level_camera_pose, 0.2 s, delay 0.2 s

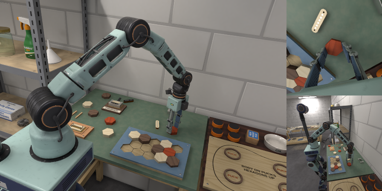R 207 635 878, 0 100 0, 70 0 72, 51. Base. Camera 657, 4 47 88, 100 -8 0
R552659469500600500570500572051 B500500500

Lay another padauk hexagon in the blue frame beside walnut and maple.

R551657469500600500570500571043
